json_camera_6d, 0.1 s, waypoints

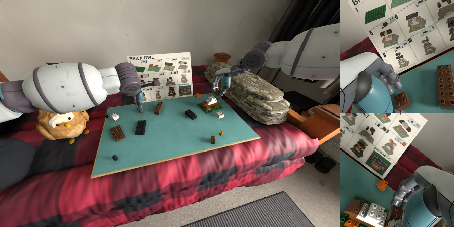R 284 -132 671, 0 74 67, -35 -63 69, 26, tips 21 32 153, 34 78 155, 8 79 154. L -175 -43 649, 1 73 68, 36 63 -69, 45, tips 21 -25 153, 34 -91 154, 9 -91 154. Camera 481, 0 -74 -68
{"right": {"position": [0.284, -0.132, 0.671], "rotation": [-0.939, 0.232, -0.255, -0.345, -0.631, 0.695], "gripper": 0.026, "thumb": [0.021, 0.032, 0.153], "index": [0.034, 0.078, 0.155], "middle": [0.008, 0.079, 0.154]}, "left": {"position": [-0.175, -0.043, 0.649], "rotation": [0.933, -0.248, 0.260, 0.360, 0.633, -0.686], "gripper": 0.045, "thumb": [0.021, -0.025, 0.153], "index": [0.034, -0.091, 0.154], "middle": [0.009, -0.091, 0.154]}}

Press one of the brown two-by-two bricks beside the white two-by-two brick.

{"right": {"position": [0.284, -0.132, 0.671], "rotation": [-0.935, 0.234, -0.266, -0.354, -0.632, 0.689], "gripper": 0.011, "thumb": [0.024, 0.054, 0.147], "index": [0.033, 0.067, 0.152], "middle": [0.008, 0.071, 0.151]}, "left": {"position": [-0.175, -0.043, 0.649], "rotation": [0.933, -0.248, 0.260, 0.360, 0.633, -0.686], "gripper": 0.045, "thumb": [0.021, -0.025, 0.153], "index": [0.034, -0.092, 0.154], "middle": [0.009, -0.090, 0.154]}}
